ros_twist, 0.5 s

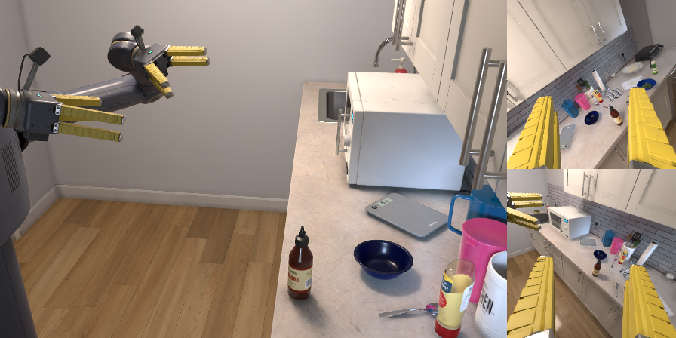R 445 -154 1429, 77 57 -29, 61 -79 5, 110. L 529 173 1426, 82 -57 -7, -55 -74 -38, 110. Camera 769 -995 1750, -6 89 -44, 100 7 0

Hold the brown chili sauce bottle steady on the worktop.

right_twist: {linear: {x: 0.070, y: 0.020, z: -0.042}, angular: {x: 0.03, y: 0.13, z: -0.16}}
right_gripper: {position: 0.070}
left_twist: {linear: {x: 0.040, y: -0.017, z: -0.071}, angular: {x: -0.04, y: 0.06, z: -0.03}}
left_gripper: {position: 0.110}
